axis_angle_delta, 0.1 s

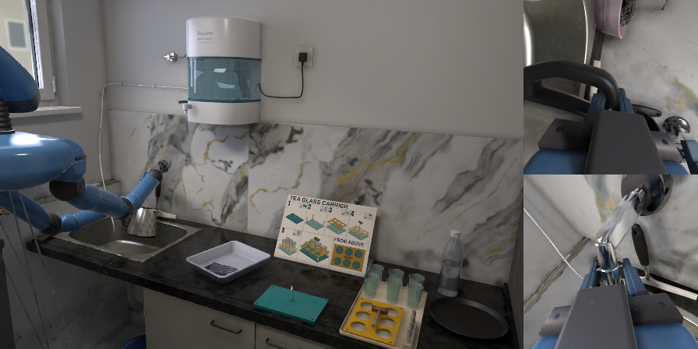R 854 -4 246, 68 67 -30, 58 -74 -34, 44. L 816 79 100, 93 23 -29, 30 0 95, 23. Base. Camera -991 -1300 810, 92 32 -23, 33 -94 2

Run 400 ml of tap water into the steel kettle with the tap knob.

right position: 0.1 -0.2 -0.1; rotation: 0.57 0.40 -0.72 0.6; gripper: 3.9
left position: 0.0 -0.1 0.2; rotation: -1.00 0.07 0.01 1.0; gripper: 0.0
base: 0.0 0.0 0.0
